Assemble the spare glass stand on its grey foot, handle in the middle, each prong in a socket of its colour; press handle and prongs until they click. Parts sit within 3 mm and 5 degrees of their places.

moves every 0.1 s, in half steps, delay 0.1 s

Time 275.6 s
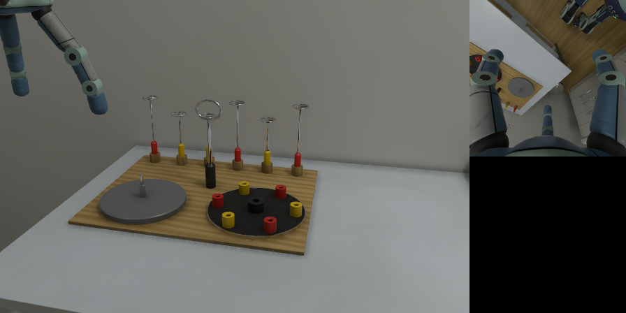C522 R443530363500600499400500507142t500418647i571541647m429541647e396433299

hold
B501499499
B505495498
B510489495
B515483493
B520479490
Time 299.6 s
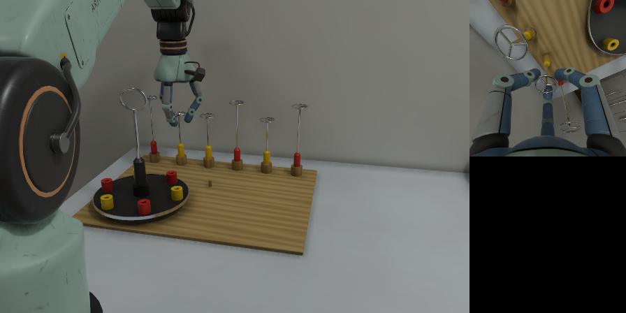C522 R465576494500600499403500477025t500479646i518510646m482510646e460487412

R500468500i502501501
R500460498
R495454493
R483454475
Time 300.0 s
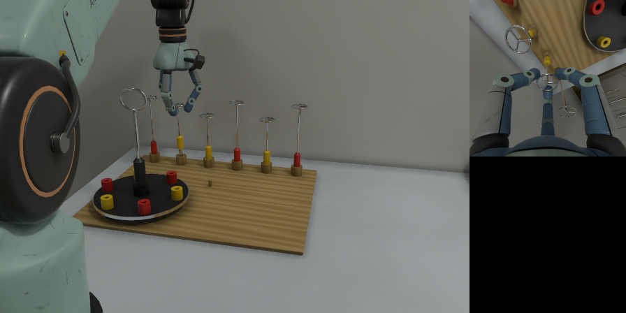C522 R465568494500600500403500477029t500477647i519511647m481511647e459484410

R471458455
R458458437
R445460425
R438462418
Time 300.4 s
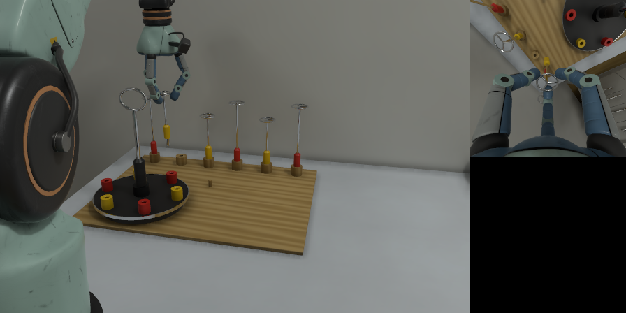C522 R457559483501600500403501477029t500477647i520511647m481511647e457471402

R433468417
R436472418
R437476416
R440480410498500502500
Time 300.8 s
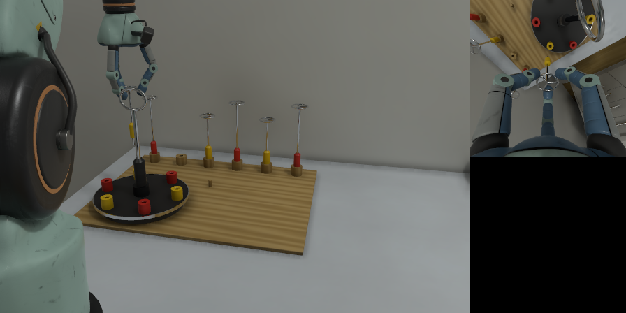C522 R443552465501600500403501477029t500477647i520511647m481511647e451454387

R446486408
R459498412
R475510421
R493524432
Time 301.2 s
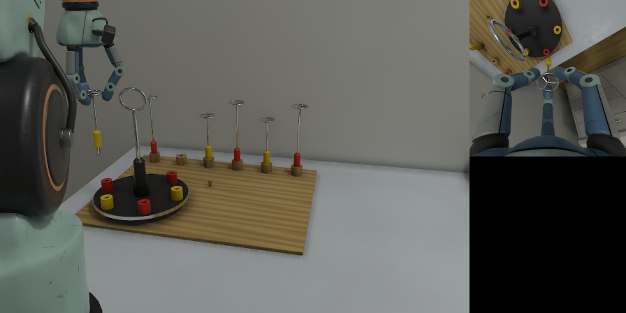C522 R433550445500600500403500477029t500477647i520511647m481511647e449444372

R510536443
R524546457
R533548467
R527538479
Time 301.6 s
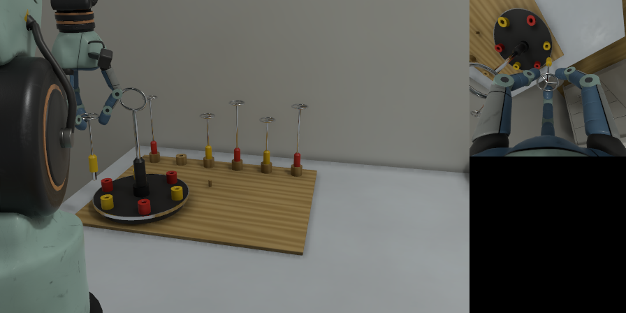C522 R436558433500600500403500477029t500477647i520511647m481511647e450441366

R516522487
R507510495
hold
R500500500
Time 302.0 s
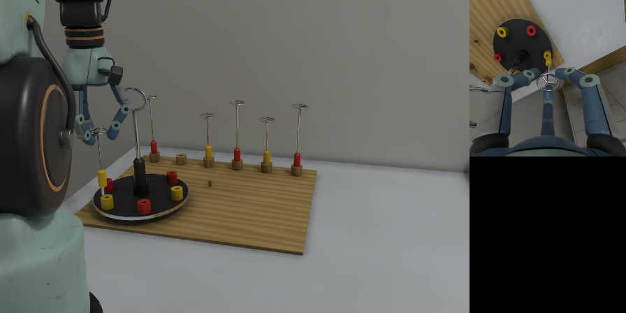C522 R439563431500600500403500477029t500477647i520511647m481511647e451441367

hold
hold
R504504501
R509506502
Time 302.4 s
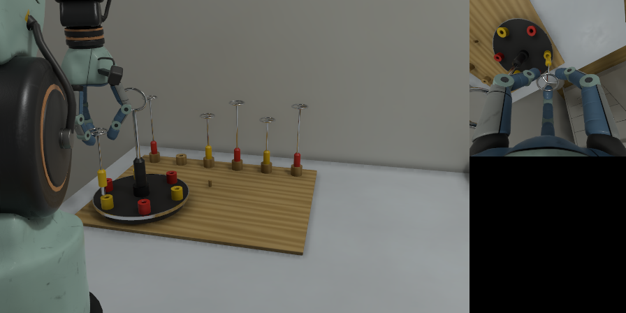C522 R439563431500600500403500477029t500477647i520511647m481512647e451441367

R507508503
R502508502
R500508500
R500506500
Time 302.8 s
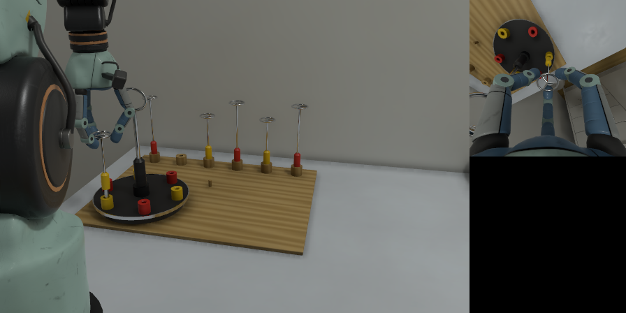C522 R440564431500600500403500477029t500477647i520511647m481512647e451442368

R500504500
hold
hold
hold
R498508498t500499500i501501500m498501500
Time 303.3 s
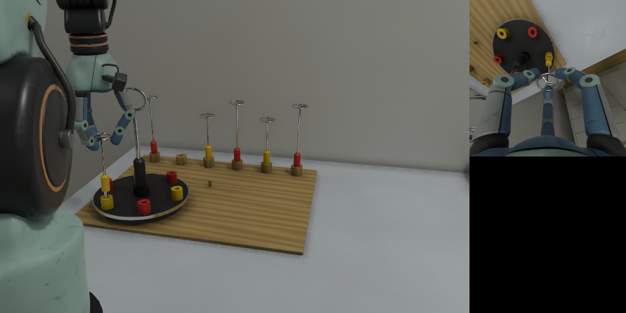C522 R440565431500600500403500477029t500477647i520511647m481512647e451442369

R495514497t500495500i505503500m495502500
R493514497t500491500i508504500m492504500
R495512497
R498508498
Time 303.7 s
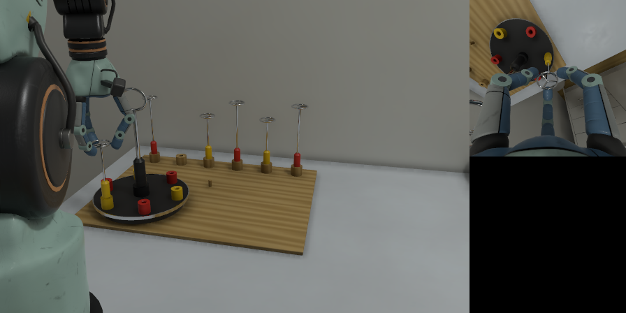C522 R439567431500600500403500477035t500474647i522513647m478513647e451443370

R500502500
R500490500
R500480500
R498478500
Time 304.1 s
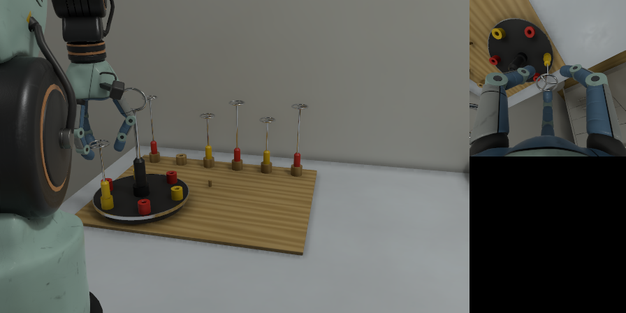C522 R439568431500600499403500477047t500468647i527515647m473516647e451443370

R500482500502502500500t500507500i494497500m506497500
R500486500t500513500i489494500m511494500
R500492500t500513500i489494500m511494500
Rt500509499i491495499m509495499
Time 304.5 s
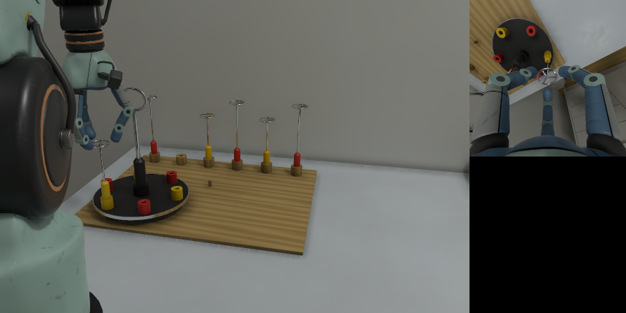C522 R439563431500600501403500478036t500474647i523513647m477513647e451441367

Rt500512495i485492493m515491493
Rt500504500i496498500m504497500
R500502500t500512495i485492492m515492492
R500508500t500498502i503502503m497502503
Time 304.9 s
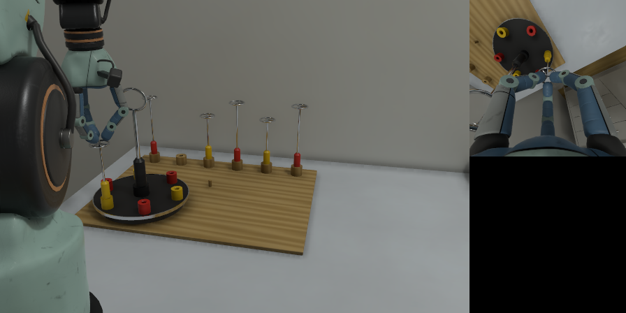C522 R439563431500600501403500478007t500488644i510506644m491505644e451441367

R500514500t500509495i489493493m512493493
R500518500t500495503i505503504m494503504
R500522500t500494504i505503503
R500526500t500491505m493504504
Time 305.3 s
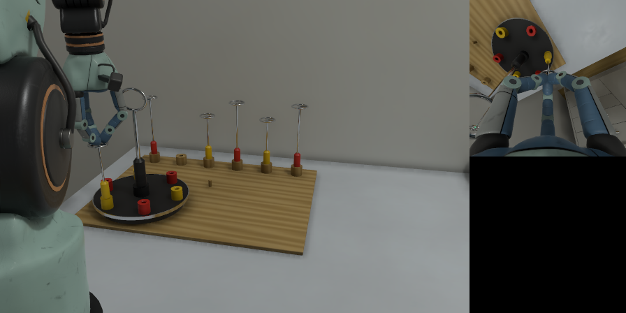C522 R439565431500600501403500478000t500492643i507504644m494504643e451442368

R498530500t500490505m492505504
Rt500488506i505503502m490505505
Rt500487507i506503503m489506506
Rt500486507i507504503m488507506
Rt500484508i507504504m487507507
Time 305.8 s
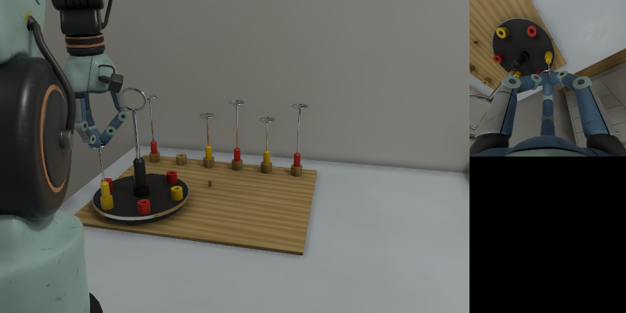C522 R439565431501600501403501478001t500492642i509505644m494504643e451442368

Rt500483509i508505504m485508507
R498520498t500481509i509505505m484509508
R498510498t500480509i510506505m483509508
R498500500t500480508m484510507
R502488500t500475507i514509504m481513506
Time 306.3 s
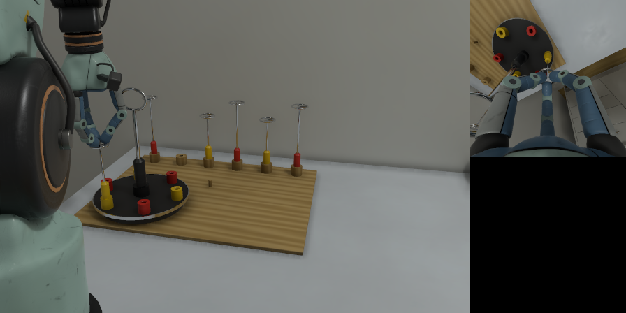C522 R439564431501600501403501478007t500489645i510506646m489505645e451442368

R515472493498506500500t500464502i525515501m473517501
R530460486500512500500t500482498i515509499m485509498
R553452478500522500500t500501496i506503498m498501497
R576452471500528500500t500511496i498499498m506496497
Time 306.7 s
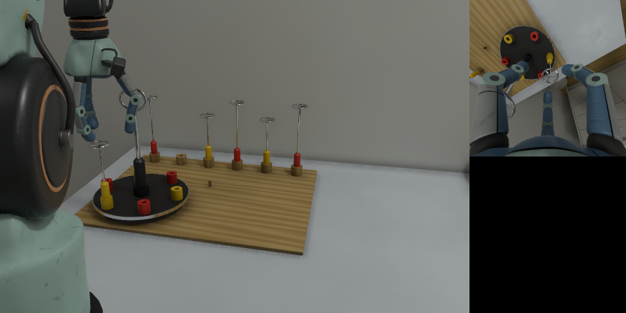C522 R443557429500600500401500484064t500456649i531518648m465520649e452439363

R590460481500530500500t500509498i497498499
R597470498500532500500m504498499
R597482518498532498500t500502500
R595494539498532498500
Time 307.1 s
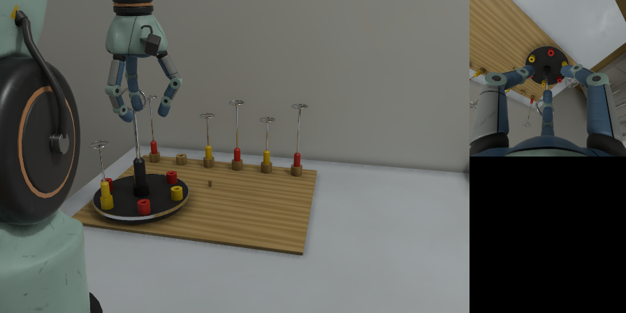C522 R463549426500600501400500508049t500467647i528516647m472516647e457436354

R590506556500530498500
R584512566500528498500
R575518571500524500500
R571522576502524500500
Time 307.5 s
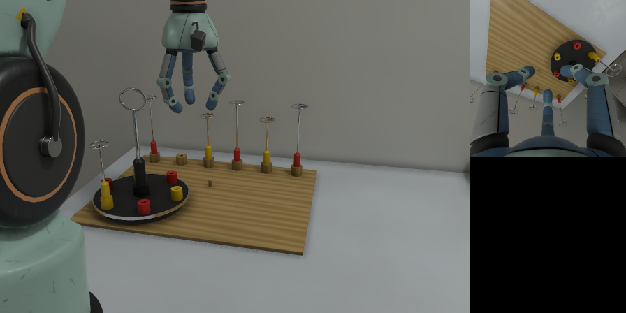C522 R483551439500600499405500530048t500468647i528516647m472516647e462441365

R569524576502524498500
R569524576502526498500
R567526577502526498500
R566528579502524500500
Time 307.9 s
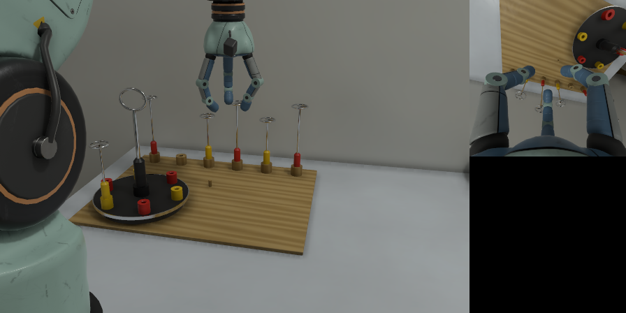C522 R498556455500600500412500548048t500468647i528516647m472516647e470451380

R562528582502524500500
R558528583502526500500
R549530578502526498500
R540532570502522498500
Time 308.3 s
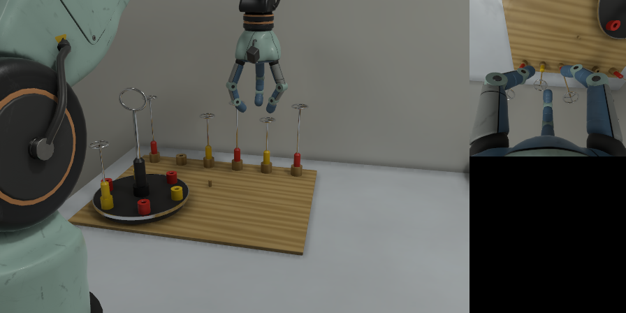C522 R512562473500600499423500564048t500468647i528516647m472516647e479468395

R525530548502512500500
R513524526
R504512509
hold
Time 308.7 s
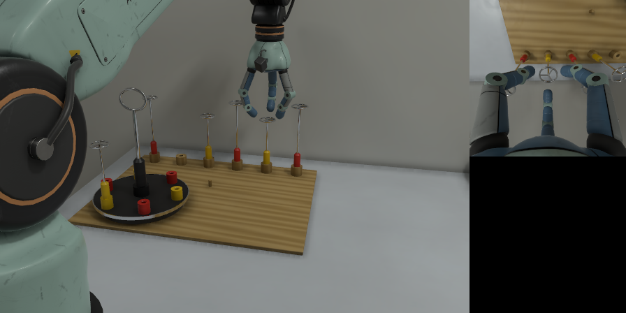C522 R517568482500600500428500569048t500468647i528516647m472516647e484483404

hold
R498510502
R497520505
R499530504
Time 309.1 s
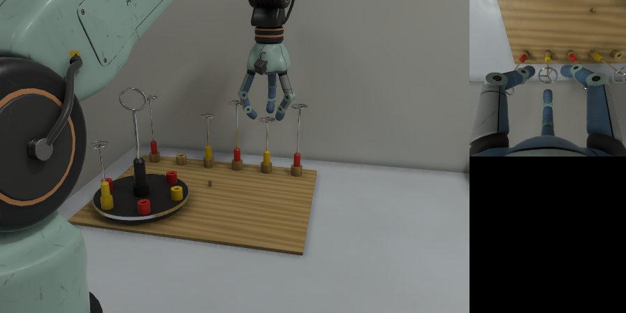C522 R517569482500600500428500569048t500468647i528516647m472516647e484484404

R498534502t500505500i495497500m504497500
R500530502
R500522502t500505500m504497500
R500512500t500505500i495497500m505498500
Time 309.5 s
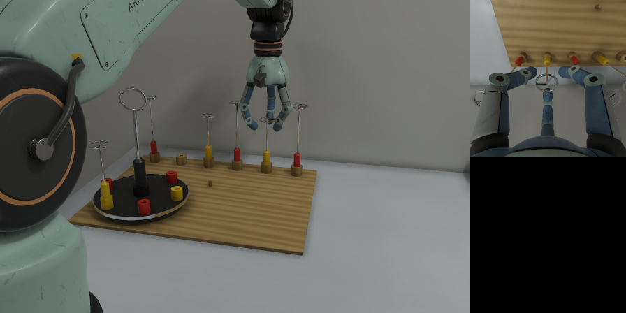C522 R516576483500600500428500569040t500472647i524514647m475514647e484487406

Rt500505500m505498500
Rt500504499i495497499m505498499
Rt500501500i499500500m501499500
R500498500i499500500m500499500
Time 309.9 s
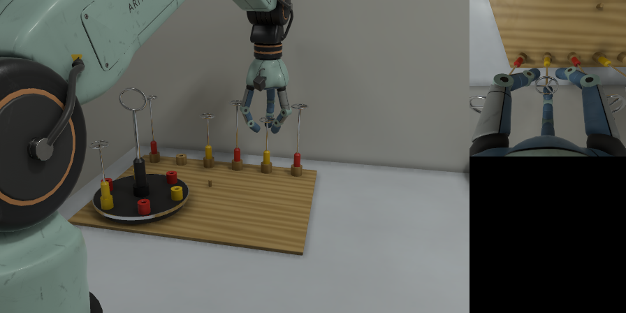C522 R516577483500600500428500569029t500478646i519511646m481512646e484487406

R500496500
R500494500
R500490500
R500480500
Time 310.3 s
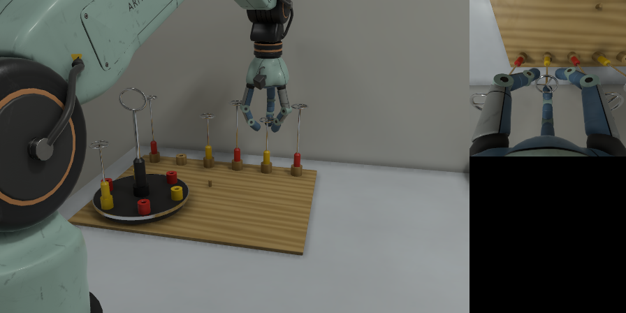C522 R516576483500600500428500569029t500477647i519512647m480511646e484487406

R500472500
R500466500
R499464496
R493472487
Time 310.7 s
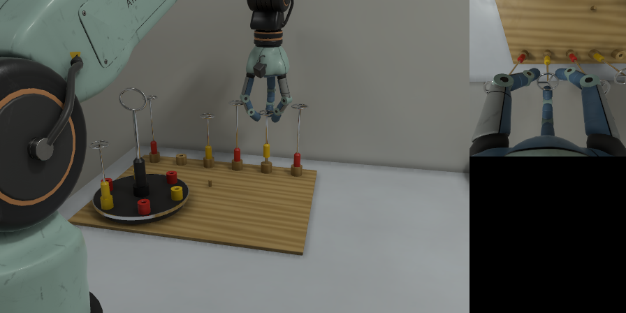C522 R516569483500600500428500569029t500477647i519512647m480511647e484485405

R483480475
R470484459
R461486442
R451490432
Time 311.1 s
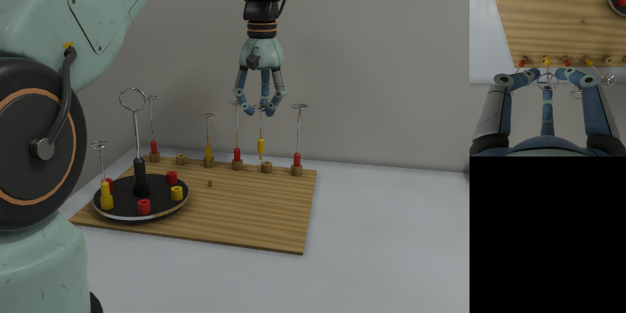C522 R511565476500600501428500569029t500477647i519512647m480511647e481475400

R441492426
R437494424498500500500
R435496425
R434498429
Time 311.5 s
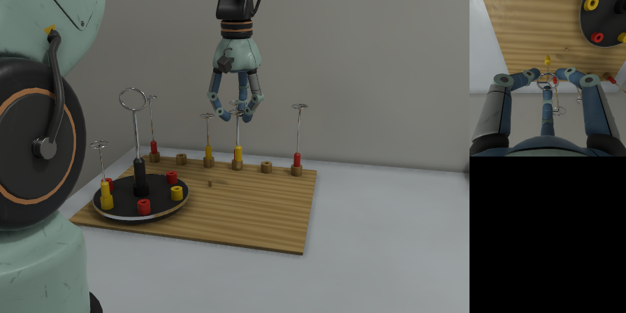C522 R500563462501600501428500569029t500477647i519512647m480511647e473459388

R430498432
R427498438
R425498447
R432500462
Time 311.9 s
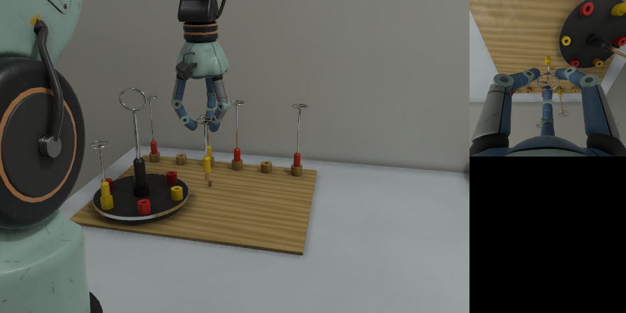C522 R483563445501600501428500569029t500477647i519512647m480511647e466448377

R445500476
R461500487
R476500492
R489500498
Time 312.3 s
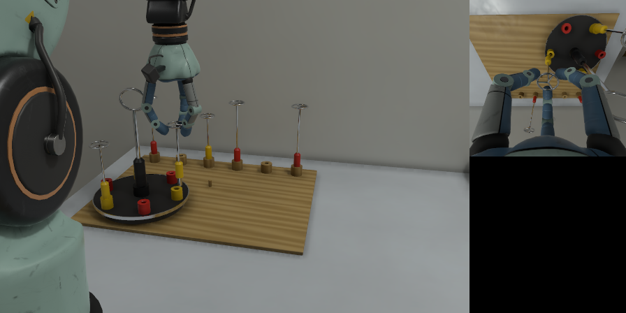C522 R472563440501600500428501569029t500477647i519512647m480511647e461445372

R498500500
hold
R500500500
hold
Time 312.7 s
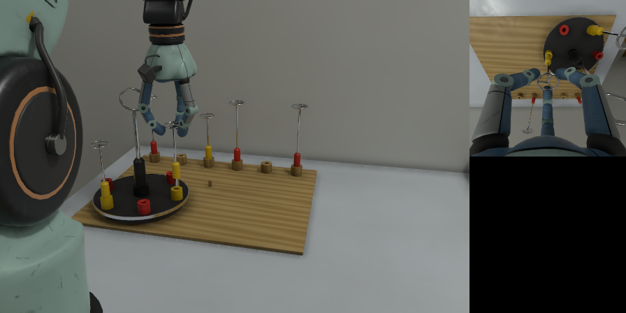C522 R471563440501600500428500569029t500477647i519512647m480511647e461444372

hold
R498502502
R496506503
R498508502
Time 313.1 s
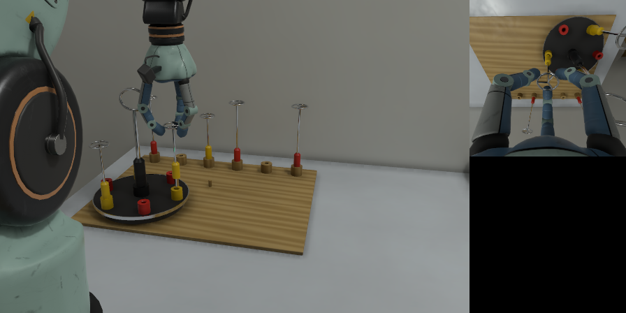C522 R471563440501600500428500569029t500477647i519512647m480511647e461445373

R500508500
R500508500
R500506500
R500504500
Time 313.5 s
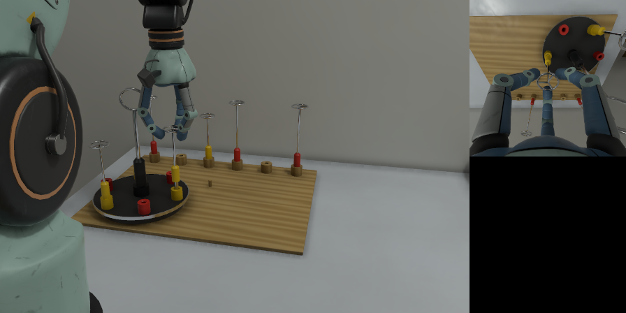C522 R470565440501600500428500569029t500477647i519512647m480511647e461445374

hold
hold
hold
R500506500t500499500i502501500m499501500
R500514500t500494500i506503500m495503500
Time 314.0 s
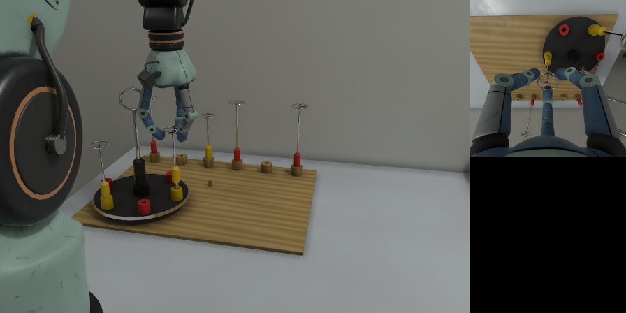C522 R470565440501600500428500569030t500477647i519512647m480511647e461445374

R500516500t500492500i508504500m493505500
R500514500m494504500
hold
hold
